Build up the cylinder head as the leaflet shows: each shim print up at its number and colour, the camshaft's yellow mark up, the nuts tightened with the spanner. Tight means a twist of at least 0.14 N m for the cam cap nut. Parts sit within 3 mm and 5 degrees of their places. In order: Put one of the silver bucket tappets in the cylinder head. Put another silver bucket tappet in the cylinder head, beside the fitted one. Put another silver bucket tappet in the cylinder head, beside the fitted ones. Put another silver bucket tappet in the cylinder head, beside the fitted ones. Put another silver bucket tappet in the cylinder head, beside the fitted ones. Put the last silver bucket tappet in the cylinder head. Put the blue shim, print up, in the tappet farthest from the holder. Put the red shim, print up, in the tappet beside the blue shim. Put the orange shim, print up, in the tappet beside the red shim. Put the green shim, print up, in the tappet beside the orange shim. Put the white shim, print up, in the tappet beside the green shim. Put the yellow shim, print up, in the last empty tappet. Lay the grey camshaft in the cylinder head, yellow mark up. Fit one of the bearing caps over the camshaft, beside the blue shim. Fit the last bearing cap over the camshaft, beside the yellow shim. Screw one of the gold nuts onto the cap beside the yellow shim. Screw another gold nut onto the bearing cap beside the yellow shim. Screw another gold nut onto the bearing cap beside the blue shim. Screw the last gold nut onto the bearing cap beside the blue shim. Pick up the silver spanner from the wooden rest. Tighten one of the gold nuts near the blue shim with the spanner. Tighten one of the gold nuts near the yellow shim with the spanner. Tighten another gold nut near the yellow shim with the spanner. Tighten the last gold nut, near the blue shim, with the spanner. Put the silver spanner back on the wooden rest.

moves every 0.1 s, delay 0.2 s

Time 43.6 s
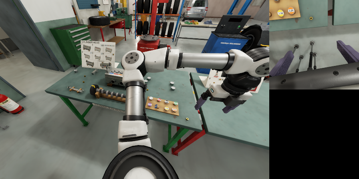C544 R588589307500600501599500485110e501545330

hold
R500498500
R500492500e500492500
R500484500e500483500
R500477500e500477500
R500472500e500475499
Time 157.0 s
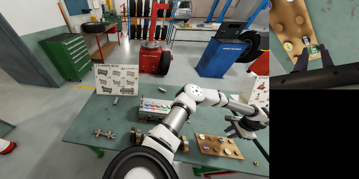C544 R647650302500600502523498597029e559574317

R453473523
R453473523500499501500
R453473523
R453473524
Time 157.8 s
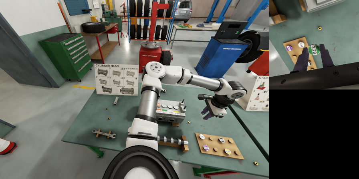C544 R608627322500600502522498598029e519557332

R451485525500499500500
R451496525
R451506524
R452517524500499501500
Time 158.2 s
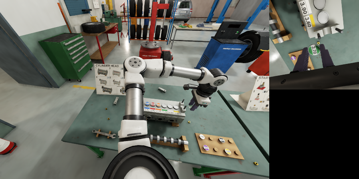C544 R588619332499600502520498598029e498552332

R454523523
R458526521
R464526518500499500500
R475522512
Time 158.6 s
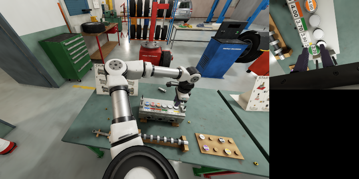C544 R566626344499600502519498598029e476556329

R486517507
R494509503
R498503501
hold
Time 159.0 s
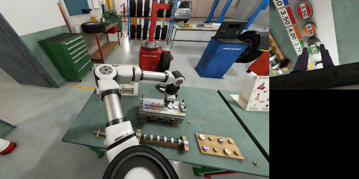C544 R557634348499600502518498598029e470559328

hold
R501503500500498500500
R501506500499497499500
R500506500
R500504500500499499500
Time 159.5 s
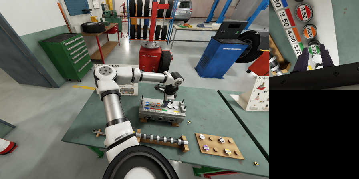C544 R557635348499600502517498598029e470559328

R500503500
R500503500
R500503500
R500503500
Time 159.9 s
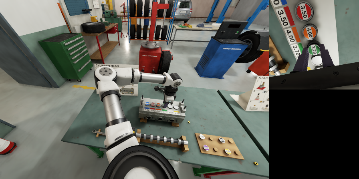C544 R557637348500600501515499599029e470561328

hold
hold
R500502500500500500511
hold
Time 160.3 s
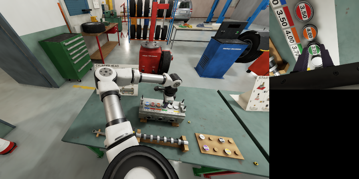C544 R557637348500600501516499599029e470561328

hold
hold
hold
hold
hold
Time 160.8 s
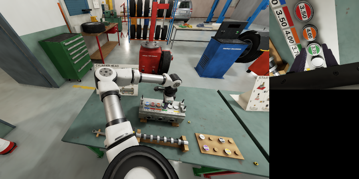C544 R557638348500600501516499599040e470561328

hold
R502493498
R505485496500500500510
R514478490
R522475484
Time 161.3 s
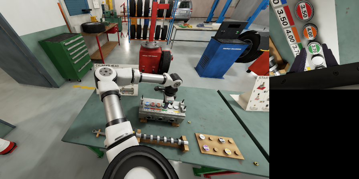C544 R558635347500600501515499599040e470560328

R531473476
R537473472
R540476470
R541480469
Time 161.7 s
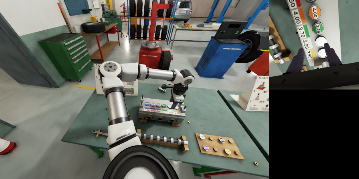C544 R570624338500600502516498599050e480554330

R541491469
R540502469500499500500
R537517472
R534528474
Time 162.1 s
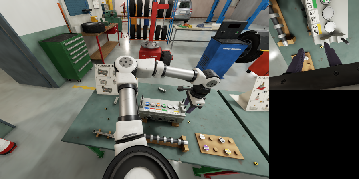C544 R586620325500600502515498599050e496551332

R532537476
R530540477
R529542477
R529542477
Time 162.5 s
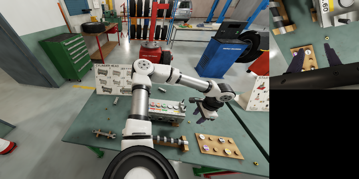C544 R600634315500600502515499599050e513557333

R528541478500500500500
R526538480
R521531485
R514522489
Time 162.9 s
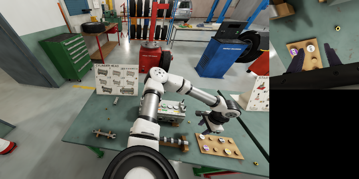C544 R612651305499600501514499599050e529567332

R507512495
hold
hold
hold
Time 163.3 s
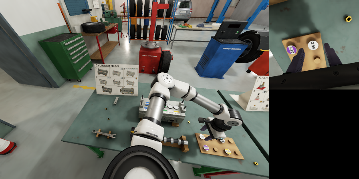C544 R616657303500600501514499599050e534571331

R500504499500500500492
R500509498
R500513497
R500513498500500499500
R500512499
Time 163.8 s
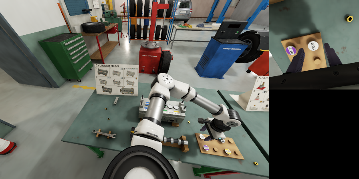C544 R616659302500600501514499599050e534572331

R500509500
hold
R500501500
hold
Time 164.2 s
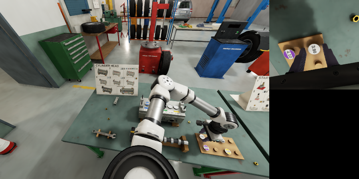C544 R616664302500600501514499599042e535575331

hold
R499501500
R499501500500501500460
R499501500500500500460
R500500500500500500460
hold
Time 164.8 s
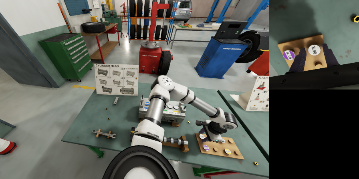C544 R615664302501600501515499599042e534575331

hold
R500500500500500500471
hold
hold
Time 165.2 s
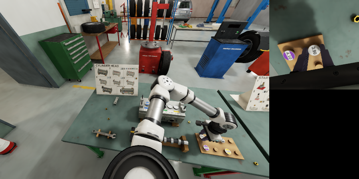C544 R615664302501600501515499599029e534575331

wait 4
R499493501
R497484503500501500500
R491474509500502500500
R485467514500503500500
R479462520500504500500e470480506
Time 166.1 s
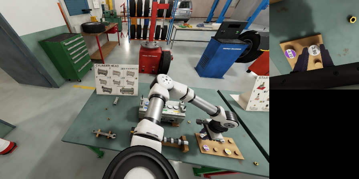C544 R614660303501600501516499599029e533573331

R474460523500505501500e464481506
R473459525499506501500e462479504
R473459525499506500500
R473459525500506500500
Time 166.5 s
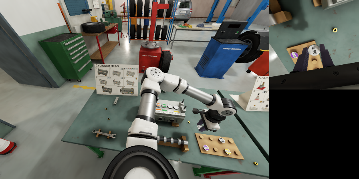C544 R605644311501600502522498598029e521565334

R472460525500505501500
R472462527500506501500
R470467528500506500500
R468478530500506500500
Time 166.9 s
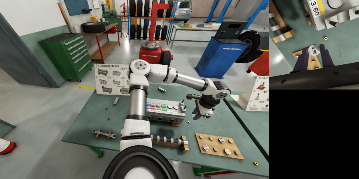C544 R594627322501600501530499595029e506556334

R466491531500507500500
R465507532500507501500
R466520531500507501500
R471528527500506500500
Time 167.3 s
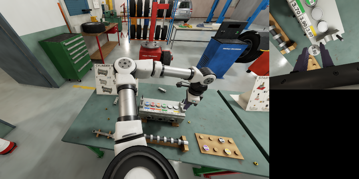C544 R580620335501600501539499592029e491553332

R476530522500505500500
R484525515501503500500
R491518509501502500500
R497510504
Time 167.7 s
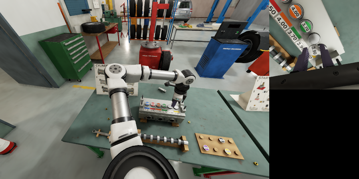C544 R568632346501600501547499588029e479560331

R499504501
hold
hold
R500499500500494500500
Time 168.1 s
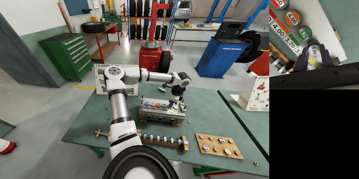C544 R568635347501600501548499588029e478562331

R500499500500488500500
R500500499500483500500
R500500499500480501500
R499500499499481501500
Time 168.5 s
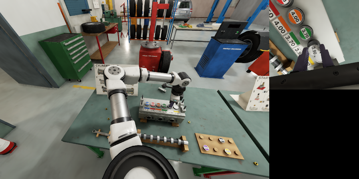C544 R567634347500600502534498594029e478561331

R499499500499485500500
R499500500500492500500
R500500500
hold
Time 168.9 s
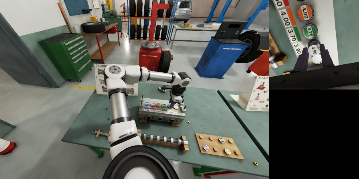C544 R567634347500600501514499599029e479560331

R500500500500500500500
hold
R500503500500501500500
R501506500
R501506500500501500500
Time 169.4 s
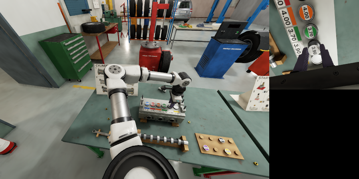C544 R567635347499600501514499599029e479560331

R501504500
R500504500
R500504500
R500503500
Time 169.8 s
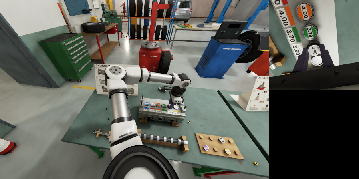C544 R568637347499600501515499599029e479561332

R500502500
R500502500
hold
hold
R500501500500500500511
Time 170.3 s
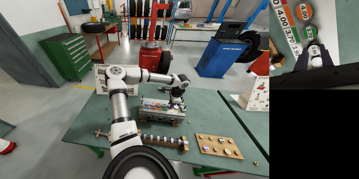C544 R568638347500600501515499599029e479562332

hold
hold
hold
hold
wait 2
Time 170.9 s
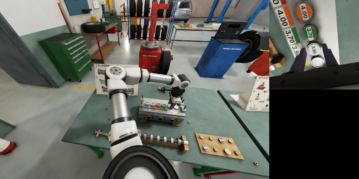C544 R567638347500600501515499599040e479562332

hold
R502493499
R504485496500500500510
R511476491
R518471485
R526468479
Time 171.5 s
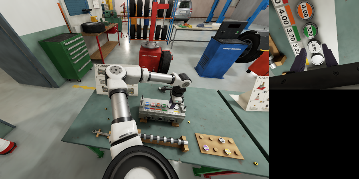C544 R568635346500600501515499599040e480560331

R531470474500500501500
R535477471
R537486469
R538499468
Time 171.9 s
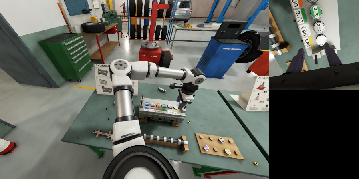C544 R578623338499600501515499599050e488554331

R539510468
R539519468
R538524469
R537526469
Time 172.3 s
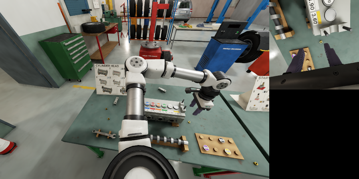C544 R596622323499600501515499599050e509553332

R537526469
R537526469
R537526469501500500500
R537526469
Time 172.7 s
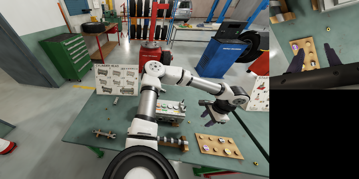C544 R609631311499600501515499599050e523557332

R537526469
R537527469
R537526469
R535526471
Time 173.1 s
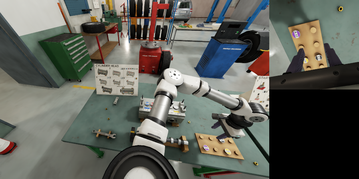C544 R627644296498600502515498599050e546566325

R532524473
R525520479
R518514486
R509508493
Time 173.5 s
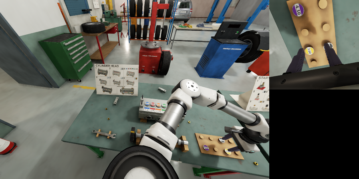C544 R639653285498600502515499599050e558572318

hold
hold
hold
R499504500500501500492
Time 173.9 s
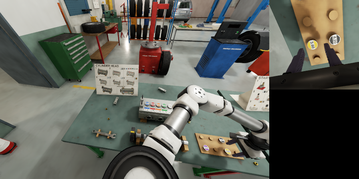C544 R644657281498600502515498599050e563575314

R498509499
R498514498500500499500
R499515498
R499513498
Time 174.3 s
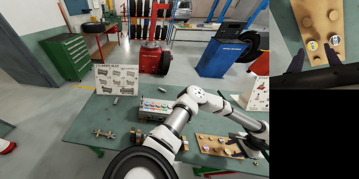C544 R643659281499600502515498599049e563576314

R499509499
R500505500
hold
hold
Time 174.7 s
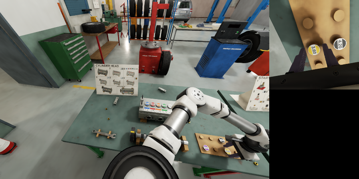C544 R643665281499600502515498599042e563579314

hold
R500500500500500500460
R500500500500500500460
R500500500500500500460
hold
R500500500500500500471
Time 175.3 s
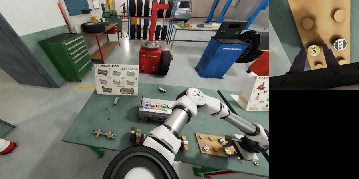C544 R643665281499600502515498599034e563579314

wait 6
R498493501
R495485504
R489477511
R482473518
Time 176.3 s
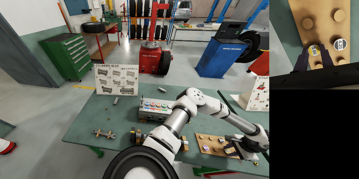C544 R643664281499600502515498599029e563578314

R474471525499501501500
R469471530
R466471533
R465472533
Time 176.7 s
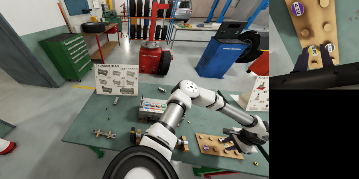C544 R634652289499600502516499599029e550569323

R465472533
R466472534500501500500
R466472534
R465472533
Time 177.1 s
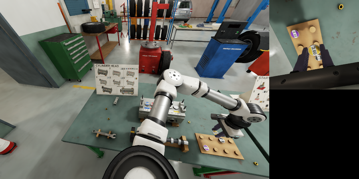C544 R622641302499600501516499599029e537563328

R465472533
R465473533
R466473534500501501500
R466475534
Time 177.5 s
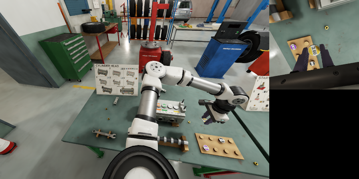C544 R607630316500600502517498599029e519556332

R464481535
R463490535
R466504533
R471518529500501500500
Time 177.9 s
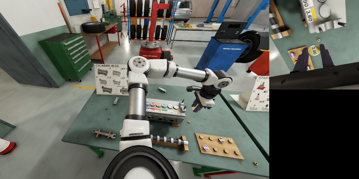C544 R593619330499600502518499598029e502552332

R478529522
R484533515
R491529508
R495521504
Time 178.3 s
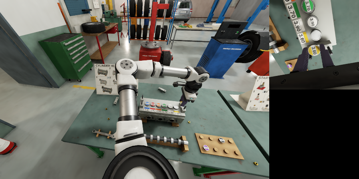C544 R581625343499600501519499598029e491555332

R499510501
R500503501
R500500500
hold
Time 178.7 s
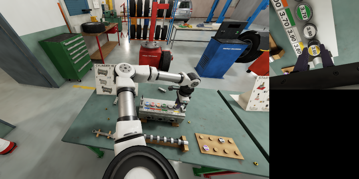C544 R578634345499600501519499598029e489560333

hold
R500503500499499500500
R500506500499498499500
R500506500
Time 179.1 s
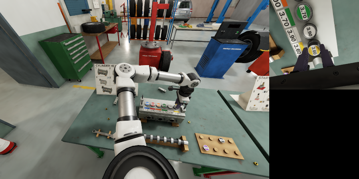C544 R578635345499600501518499598029e489560333

R500504500
R500503500
R500504500
R500504500
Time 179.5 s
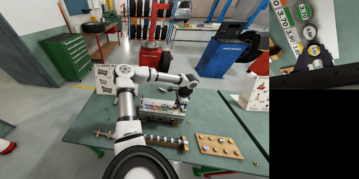C544 R578637345500600501517499599029e489561334

R500503500
hold
hold
R500502500500500500511
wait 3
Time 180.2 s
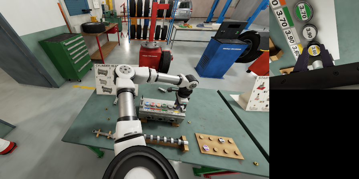C544 R578638345500600501517499599029e489562334

hold
hold
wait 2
R500494500
R498488499500500500515
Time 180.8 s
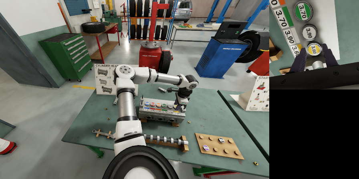C544 R578638345500600501517499599040e489562334

R492484496
R484485492
R474490487
R465496482
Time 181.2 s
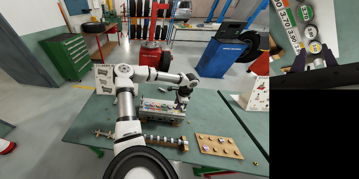C544 R577634344500600501517499599040e487560333

R458500479500499500500
R455502478
R454504477
R454505477
